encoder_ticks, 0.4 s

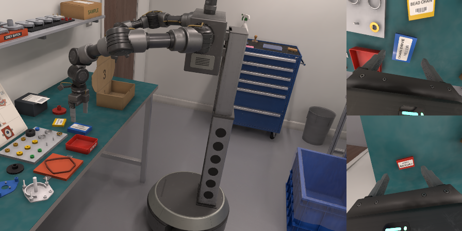R joints 83 29 -103 65 -61 -3 111, 663 -286 85, 20 6 -98, -27 96 0, 86. L joints 93 39 -124 72 -59 12 -62, 585 417 86, 0 0 -100, -14 -99 0, 96. Torso joints 848. Base. Camera 21 1706 791, 8 -90 -44, -98 -14 11
2991,2375,877,2789,1351,2013,3312,86,3101,2488,636,2862,1373,2183,1339,96,848,0,0,2048

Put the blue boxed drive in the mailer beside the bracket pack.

2991,2375,877,2789,1351,2012,3312,86,3035,2472,634,2813,1420,2170,1326,92,848,0,0,2048
